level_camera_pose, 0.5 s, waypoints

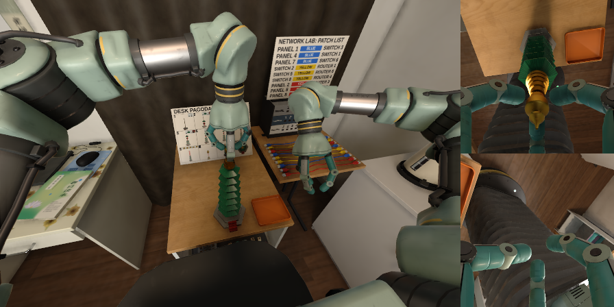R 235 352 264, 13 80 -58, 17 -60 -79, 22, tips 0 -16 133, 18 10 147, -18 11 146. L -3 275 322, -1 100 -1, 83 1 55, 30, tips 0 23 132, 21 -11 133, -20 -12 132. Base. Camera 613, 0 66 75, 100 0 0
R559588316513580442517440421022t500500500i500500500m500500500 L499569331499600499583501555030t500500500i500500500m500500500 B500500500

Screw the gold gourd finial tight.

R559588316513580442517440422022i500500501m500499500 L499569330500600499474501597030m501500500
